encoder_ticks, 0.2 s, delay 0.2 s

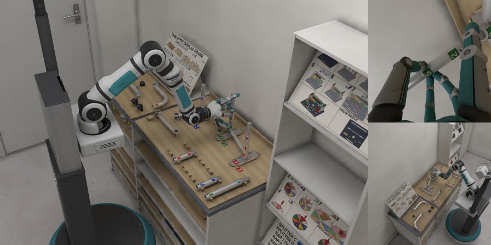R joints 8 46 113 -18 -62 -84, 764 -28 197, 98 14 -14, -14 99 0, 17, tips 0 -21 145, 100 -33 140, 8 12 145, -7 12 144, -89 -29 145. Torso joints 675. Base. Camera -228 -1590 1488, 34 72 -60, 91 -42 1
2137,2572,3337,1846,1343,1097,17,0,-21,145,100,-33,140,8,12,145,-7,12,144,-89,-29,145,675,0,0,2048

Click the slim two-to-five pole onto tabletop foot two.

2133,2590,3331,1863,1331,1085,2,0,11,122,100,-33,140,3,-13,129,-1,-11,129,-89,-29,145,675,0,0,2048
